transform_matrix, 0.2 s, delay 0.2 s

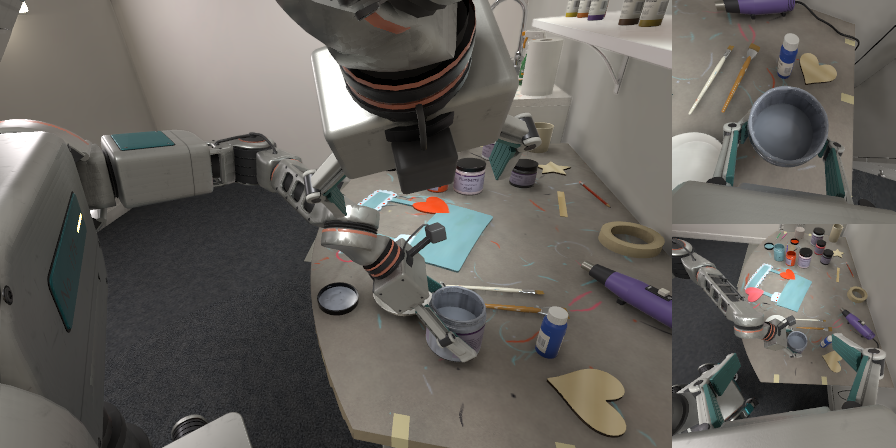R 480 -167 388, 47 49 -73, 84 -51 20, 144. L 619 -125 66, 52 -40 -75, -60 -80 2, 88. Camera 272 -412 546, 37 77 -52, 87 -48 -9
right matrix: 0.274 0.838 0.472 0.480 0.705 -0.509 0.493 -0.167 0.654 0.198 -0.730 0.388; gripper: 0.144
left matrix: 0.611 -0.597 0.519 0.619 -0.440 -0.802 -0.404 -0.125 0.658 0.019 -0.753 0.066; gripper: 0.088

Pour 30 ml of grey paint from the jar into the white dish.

right matrix: 0.275 0.837 0.472 0.480 0.706 -0.509 0.493 -0.167 0.653 0.198 -0.731 0.388
left matrix: 0.810 -0.488 0.326 0.604 -0.352 -0.849 -0.395 -0.070 0.469 0.205 -0.859 0.085; gripper: 0.085
